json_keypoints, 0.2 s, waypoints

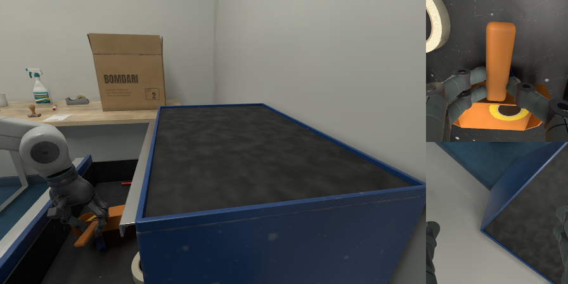R 526 -112 1261, 0 0 -100, 0 100 0, 126, tips 0 -75 146, 12 74 147, -12 74 147. L 446 434 751, 17 -9 -98, -62 77 -18, 17, tips 0 17 145, 12 -17 146, -12 -17 146. Camera 262 -63 1159, 77 52 -37, 56 -83 1
{"right": {"points": [526.1, -111.6, 1381.2, 525.8, -184.9, 1261.4, 526.0, -38.8, 1261.1], "thumb": [0.0, -74.9, 145.6], "index": [11.5, 73.6, 146.7], "middle": [-11.5, 73.6, 146.7]}, "left": {"points": [425.2, 444.8, 868.5, 434.5, 448.3, 747.4, 457.5, 419.7, 754.1], "thumb": [0.0, 17.2, 145.0], "index": [11.5, -17.0, 145.9], "middle": [-11.5, -17.3, 146.1]}}

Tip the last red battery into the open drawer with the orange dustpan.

{"right": {"points": [526.1, -112.5, 1381.2, 525.9, -185.7, 1261.2, 526.1, -39.6, 1261.1]}, "left": {"points": [426.2, 448.2, 868.6, 439.1, 442.7, 748.9, 453.1, 425.5, 753.3], "thumb": [0.0, -13.8, 128.0], "index": [11.5, 9.1, 133.8], "middle": [-11.5, 8.8, 132.9]}}
